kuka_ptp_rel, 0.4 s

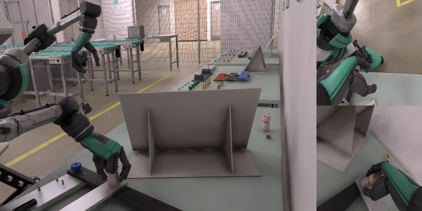R joints 103 61 -102 133 47 -82 93, 461 -175 63, 0 0 -100, 96 -27 0, 34, tips 16 23 124, 25 72 125, 7 73 125, -10 42 57, -22 41 51. L joints 156 62 -117 108 133 -115 -129, 383 281 306, 35 2 -94, 93 5 35, 45, tips 15 -16 124, 24 -77 125, 6 -76 125, -10 -40 66, -21 -40 59. Torso joints 194. Base. Camera 526 -878 463, 10 95 -29, 99 -12 -6

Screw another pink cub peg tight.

R: PTP_REL {A1 2.07, A2 10.49, A3 -1.80, A4 -4.60, A5 19.17, A6 29.04, A7 -54.99}
R: GRIP(44.2)
R: SET_thumb({thumb_x -1.0, thumb_y -0.3, thumb_z 0.0})
R: SET_index({index_x -1.0, index_y -1.3, index_z 0.0})
R: SET_middle({middle_x 0.0, middle_y -1.5, middle_z 0.1})
R: SET_ring({ring_x 0.1, ring_y 0.2, ring_z 4.3})
R: SET_little({little_x 0.2, little_y -0.8, little_z 4.7})
L: PTP_REL {A1 -0.16, A2 0.05, A3 -0.11, A4 -0.05, A5 -0.16, A6 0.09, A7 -0.18}
